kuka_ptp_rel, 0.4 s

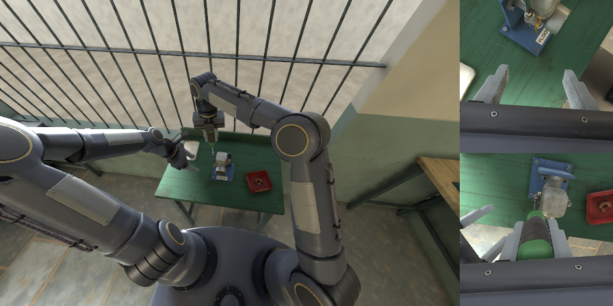R joints -39 57 13 52 -24 87 38, 469 157 1072, 0 0 -100, 26 -96 0, 29. L joints 46 14 32 120 4 36 -82, 404 234 964, 24 -44 -87, -87 -49 0, 70. Torso joints 528. Base. Head 9 52. Camera 46 13 1535, 61 9 -79, 15 -99 0

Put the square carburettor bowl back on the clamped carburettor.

R: PTP_REL {A1 -4.40, A2 -0.84, A3 -10.31, A4 0.72, A5 8.07, A6 -1.81, A7 46.71}
R: GRIP(18.9)
